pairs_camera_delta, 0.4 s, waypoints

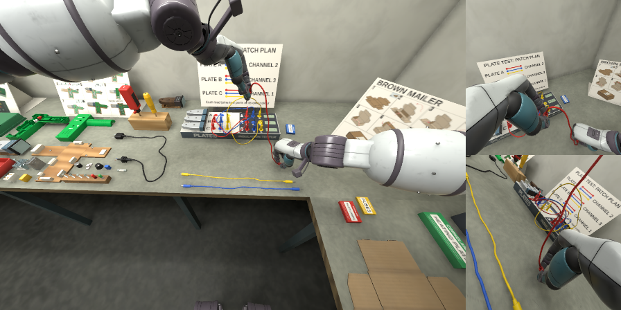R 205 32 670, 5 53 85, -47 -73 49, 0, tips 21 44 153, 24 70 154, 8 54 87. L 42 -192 466, 47 63 62, -16 75 -65, 0, tips 21 -43 153, 24 -71 155, 9 -56 78. Base. Camera 1353, 0 -63 -78

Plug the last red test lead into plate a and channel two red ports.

R: position x=-10 y=-55 z=-35 rotation rx=-3.8 ry=-5.0 rz=+7.2 thumb thumb_x=+2 thumb_y=+16 thumb_z=-5 index index_x=+3 index_y=-15 index_z=-5 middle middle_x=+1 middle_y=+0 middle_z=-6 | L: position x=-26 y=-20 z=+48 rotation rx=-0.5 ry=+3.1 rz=+1.5 thumb thumb_x=+0 thumb_y=-7 thumb_z=-2 index index_x=+1 index_y=+7 index_z=-2 middle middle_x=+0 middle_y=+0 middle_z=+0 | base forward=+0 left=+0 turn_left=+0.0
